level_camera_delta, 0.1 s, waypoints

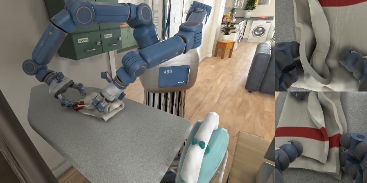R -289 324 586, 77 60 -22, -46 28 -84, 46, tips 0 -35 116, 15 33 118, -15 33 118. L -148 329 537, -60 79 13, 44 20 88, 46, tips 0 35 116, 15 -33 117, -15 -33 118. Camera 1254, -2 46 89, 100 4 0

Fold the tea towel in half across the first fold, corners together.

R494475500499500500501t500500500i500499501m500500500 L502475495500500500501t500500500i500499500m500499499
